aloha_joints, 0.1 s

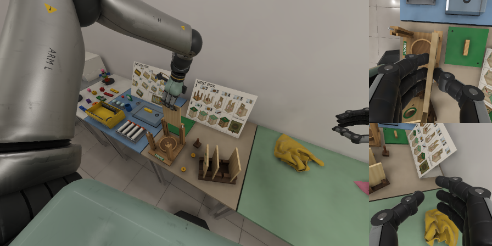R joints 37 87 -19 104 -58 28 134, 562 -380 410, 52 62 -58, 85 -39 35, 17, tips 0 -18 145, 23 16 146, 0 16 146, -23 16 146. L joints 131 16 -142 90 -70 36 -43, 567 254 318, -7 25 -96, 98 -17 -12, 2, tips 0 11 144, 23 -9 146, 0 -9 146, -23 -10 146. Torso joints 804. Base. Head 20 48. Camera 129 24 729, 62 22 -75, 34 -94 0
[2.280, 0.283, -2.483, 1.577, -1.215, 0.624, -0.745, 0.02, 0.000, 0.011, 0.144, 0.023, -0.009, 0.146, 0.000, -0.009, 0.146, -0.023, -0.010, 0.146, 0.640, 1.514, -0.337, 1.817, -1.005, 0.497, 2.344, 0.13, 0.000, -0.018, 0.145, 0.023, 0.016, 0.146, 0.000, 0.016, 0.146, -0.023, 0.016, 0.146, 0.804, 0.000, 0.000, 0.000, 0.342, 0.842]

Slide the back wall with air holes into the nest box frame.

[2.268, 0.294, -2.479, 1.581, -1.207, 0.612, -0.731, 0.00, 0.000, -0.011, 0.133, 0.023, 0.005, 0.140, 0.000, 0.002, 0.141, -0.023, 0.003, 0.140, 0.641, 1.512, -0.337, 1.817, -1.008, 0.496, 2.343, 0.14, 0.000, -0.018, 0.145, 0.023, 0.017, 0.146, 0.000, 0.017, 0.146, -0.023, 0.017, 0.146, 0.804, 0.000, 0.000, 0.000, 0.343, 0.842]
